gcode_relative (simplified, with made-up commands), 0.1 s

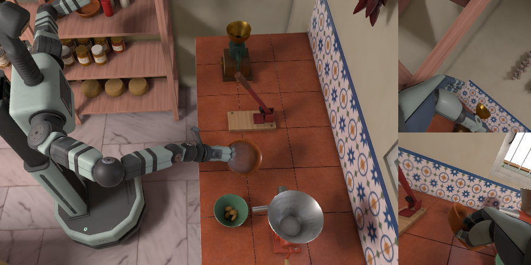R 686 -302 163, 41 39 -82, 86 -46 21, 0, tips 14 35 104, 18 50 105, 4 45 106, -10 43 102. L 525 455 371, 59 -80 4, -80 -59 -8, 81, tips 13 10 103, 18 -89 104, 3 -89 105, -11 -90 102. Camera 465 -966 1413, 9 52 -85, 98 -22 -3

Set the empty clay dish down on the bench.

T1 G91 G1 X4.1 Y8.9 Z-9.1 A-4.0 B-0.9 C0.3 S0.0
